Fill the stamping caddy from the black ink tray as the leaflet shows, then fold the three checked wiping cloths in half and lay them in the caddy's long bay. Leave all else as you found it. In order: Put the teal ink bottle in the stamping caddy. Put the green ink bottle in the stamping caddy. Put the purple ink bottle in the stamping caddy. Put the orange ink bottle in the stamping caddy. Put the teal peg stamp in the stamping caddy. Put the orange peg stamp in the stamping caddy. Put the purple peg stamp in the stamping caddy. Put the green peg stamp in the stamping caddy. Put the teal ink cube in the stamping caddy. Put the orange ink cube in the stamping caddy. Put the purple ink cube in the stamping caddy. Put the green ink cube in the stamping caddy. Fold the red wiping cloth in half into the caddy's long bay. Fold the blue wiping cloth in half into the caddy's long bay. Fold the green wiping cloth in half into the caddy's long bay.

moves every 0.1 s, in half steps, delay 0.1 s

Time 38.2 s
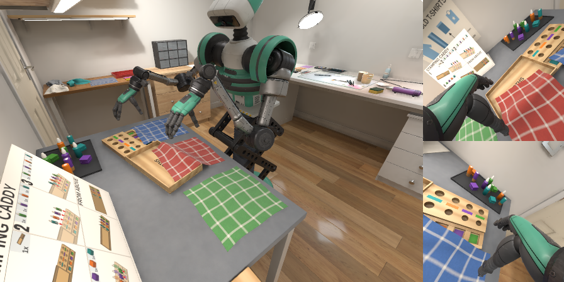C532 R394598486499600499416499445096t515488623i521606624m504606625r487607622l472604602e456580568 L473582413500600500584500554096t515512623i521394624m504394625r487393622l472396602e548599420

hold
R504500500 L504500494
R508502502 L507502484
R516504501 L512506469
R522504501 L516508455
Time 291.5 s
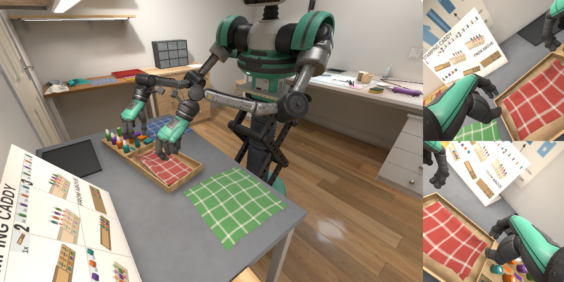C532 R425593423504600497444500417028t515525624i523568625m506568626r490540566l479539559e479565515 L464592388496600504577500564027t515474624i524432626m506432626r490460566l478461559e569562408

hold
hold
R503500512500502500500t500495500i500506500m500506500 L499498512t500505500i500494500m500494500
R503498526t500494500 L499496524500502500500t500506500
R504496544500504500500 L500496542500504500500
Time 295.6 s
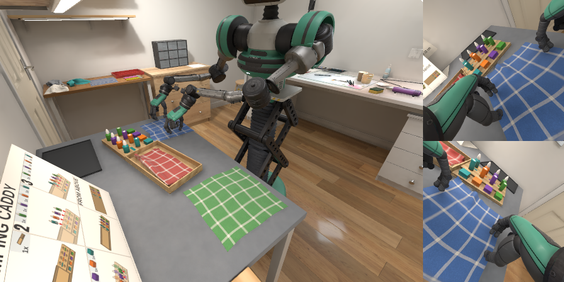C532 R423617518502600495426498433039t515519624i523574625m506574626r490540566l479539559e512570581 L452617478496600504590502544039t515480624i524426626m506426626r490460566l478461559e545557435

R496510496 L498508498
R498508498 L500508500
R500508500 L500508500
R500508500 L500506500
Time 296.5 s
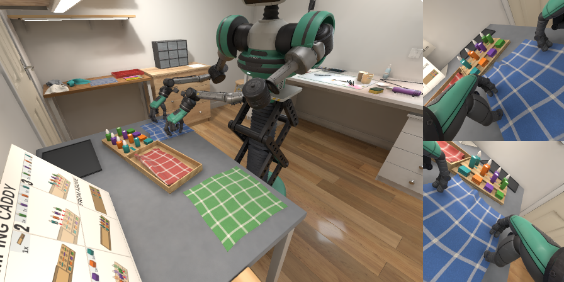C532 R423620517502600495426498433040t515519624i523574625m506574625r490540566l479539559e511571580 L452620478496600504590502543039t515480624i524426626m506426626r490460566l478461559e545558436

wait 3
L500502500t500501501
hold
hold
L500504498
Rt500501500m499501501 L500506498t499502500
L500508498
hold
Rm500501501 Lt499502500
hold
Rt500504500i500497500m500498500 Lt499498500i500504500m500503500
Rt500505500i500495500m500495500 Lt500495500i500506500m500506500
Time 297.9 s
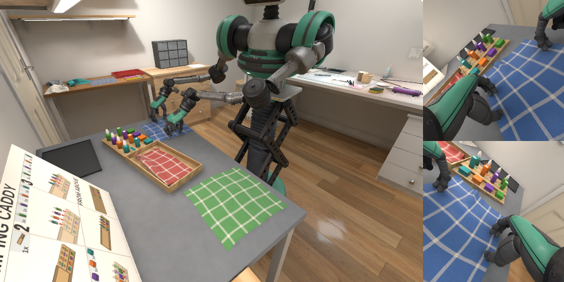C532 R423620517502600495426498433039t515519624i523574625m506574625r490540566l479539559e511571580 L452620478496600504590502543039t515480624i524426626m506426626r490460566l478461559e545558436

Rt500505500
Rt500505500i500496500m500495500 Lt500495500
Rt501506499m500498499 Lt500492499i499504499m500503499
R500504500t501518496i499492498m500493498r500500498l500500498 Lt501482496i499509498m500507497r500500497l501500498
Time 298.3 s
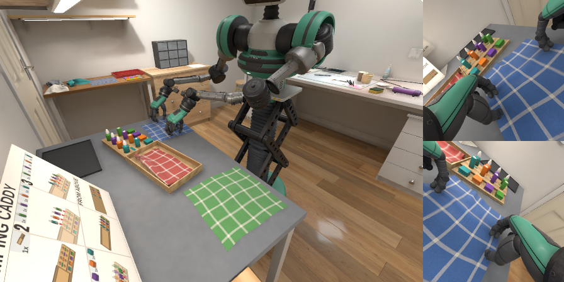C532 R423619518502600495426498433032t515522625i523569625m506570625r490540566l479539559e511571580 L452620478496600505590502543032t515478625i524432626m506432626r490460566l478461559e545558436

Rt502527492i499488497m500488496r500500497l501500497 L498506496498500500500t502475493i499512497m500511496
Ri499489497 Lt502482495i499508498m500508498r500500497l501499497
Rt501510497i500494499m500493498r500500497l501501497 L498502500t500495499i500503500m500503500r500500497
Rt501508497i499494498m500494498r500500497 Lt501493498i499505499m499505499r500500497l501500498
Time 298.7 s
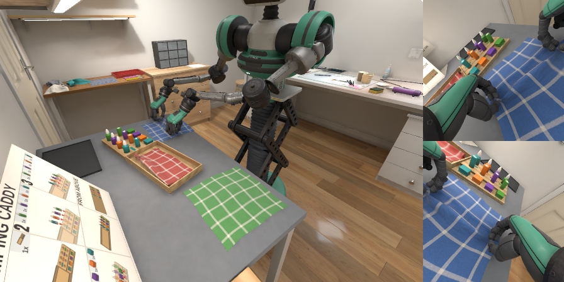C532 R423620517502600495426498433000t516545619i522558623m506559622r490540563l479539557e511571580 L452621477496600504590502543002t516458620i523442623m506441623r490460563l479460557e545558437

Rt501510496i499492498m500493498l500500498 Lt501487495i499508497m499508497r500500497l500500498
Rt501511496i499491498m499492498r500500497l500500498 Lt502486494i499509497m499509497r500500497l500500498
Rl500500498 Lt501488495l500500498
Rt501510497r500501497l500501498 Lt501490497i499508498m500506498r500499497l500499498
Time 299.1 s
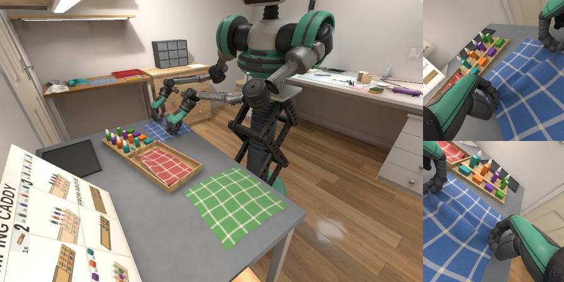C532 R423620517502600495426498433000t516546619i523556624m506557623r491540560l479540554e511571580 L452621477496600504590502543000t516457620i523443624m505444623r490460560l479460554e545558437

Rt500505499i499494499m500495499l500501498 Lt501493498i499507498m500505499l500499498
Rt500500501i500497500m501497500 Lt500498500i499505499m500503500l500499498
Rt499498501i500498500m501498500r499501498 Lt500501501i500504500m500502500r500499499
Rt500503499i500496499m500496499r499502499 Lt500496499i499506499m500504499r499498499
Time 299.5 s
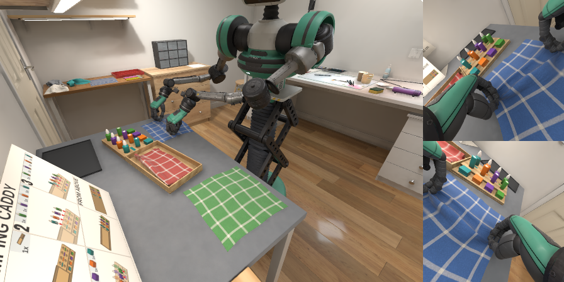C532 R423620517502600495426498433000t517545621i523554624m506556624r491541557l479541552e511571580 L452621478496600504590502543000t516458621i523444624m506444624r490459557l478459552e545558437

Rt501513495i499492497m499492497r499501500 Lt502486494i498510496m500508496
Rt501518492i498489496m499490496r500501500 Lt503481492i498512495m500510495
Ri498490496m500490495l500501500 Lt503481492i498512495m500510495
Rt502515493i498490496 Ll500499500
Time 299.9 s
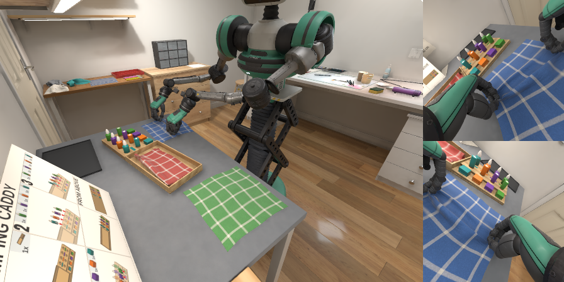C532 R423620518502600495426498433000t516548620i523552624m505551622r490542557l478541552e511571580 L452621477496600504590502543000t516458621i524445625m506445624r490457556l478459551e545558437

Rt502516492i498489495m500493496 Lt502481491i497513495m499511495
Rm499493497l500500499 Lr500499499
Rr500501499 Lt502480491
hold
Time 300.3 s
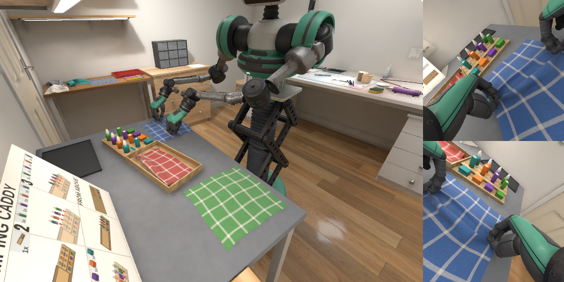C532 R423620518502600495426498433000t516548621i525553624m506550622r490543556l478542551e511571580 L452620477495600504590502543000t516457622i524446625m507446624r490457556l478458551e545558437

R500502500t502517492 Li497513495m499511495
Li497514494m499512494
Rm500493496 Lt503479490
R498502500i496488495
Rt502517491
Rm499492496
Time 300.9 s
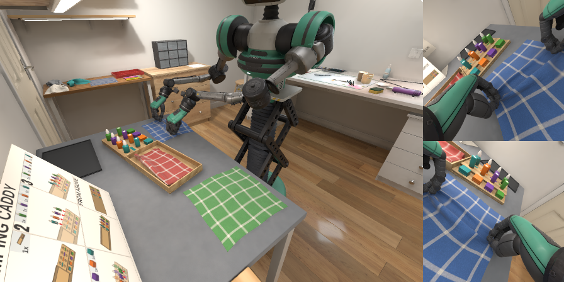C532 R423620517502600495426498433000t517548621i524553625m507550623r490543556l478542551e511571580 L452620477495600504590503543000t516457622i525446625m508446624r490457556l478458551e545558437

R500500500i496487495 L500502500
R498494500 L500496500
R498490500t501518491 L500492500
R498486500i497485494 L500488500
R502486500 L502484500
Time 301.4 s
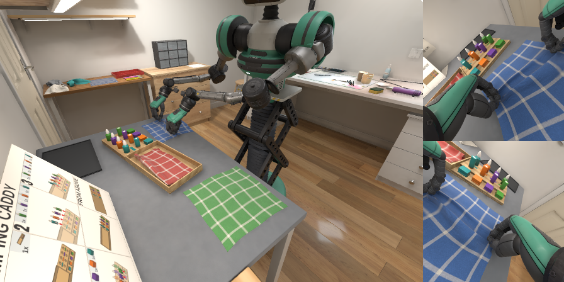C532 R423619518502600495426498433000t517549621i523554626m507548622r490543556l478542551e511570580 L452620478496600504590502543000t516457622i525447625m508446624r490457556l478458551e545558436

R502486500 L502484500
R502488500t502518491m499494497 L500484500i496512495m497512494
R500488500 L498486500
R500488500 L500486500
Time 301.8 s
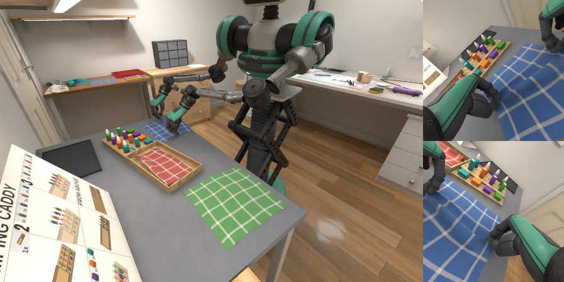C532 R423616518502600495426498433000t517549621i523554626m506547622r490543556l478542551e511570581 L452617478496600504590502543000t516457622i525448624m507446624r490457556l478458551e545557435

R500486500 L500486500t502483492
R500486500 L500486498
R500488500 L500488500
R500492500 L500492500i496511495
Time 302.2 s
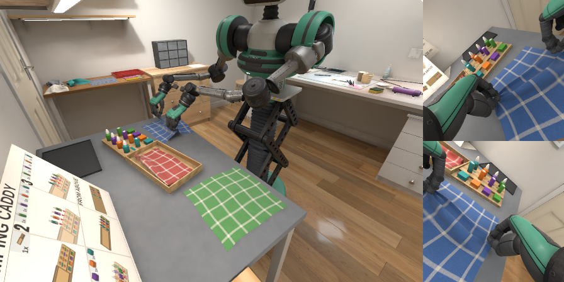C532 R423614518502600495426498433000t517549621i523554626m507547622r490543556l478542551e511569581 L452614478496600504590502543000t515452621i524450624m505449623r490457556l478458551e545557435

hold
hold
L502498500
hold
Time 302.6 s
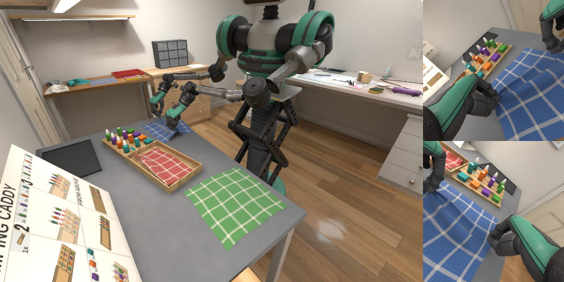C532 R423613518502600495426498433000t517549621i523554626m507547622r490543556l478542551e510569581 L452613478496600504590502543000t515452621i522448625m505449623r490457556l478458551e544557434

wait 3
R500498500 L500500500
hold
hold
R502498500
hold
hold
